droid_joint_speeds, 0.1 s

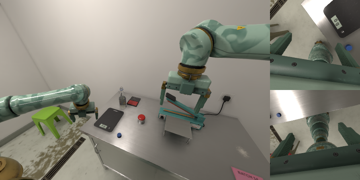R joints 124 14 -101 90 -93 106 -141, 411 -21 402, 0 0 -100, 0 -100 0, 110. L joints 45 83 -50 123 108 -114 114, 343 444 199, 4 23 -97, 62 -77 -15, 110. Torso joints 469. Head 22 32. Camera 113 34 629, 79 32 -53, 37 -93 0

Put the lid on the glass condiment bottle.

[0.02, 0.00, 0.01, -0.01, 0.01, 0.02, -0.01, 0.00, 0.67, -0.58, -0.93, 0.27, -0.76, -0.11, 0.80, 0.00, -0.010, 0.00, 0.00]
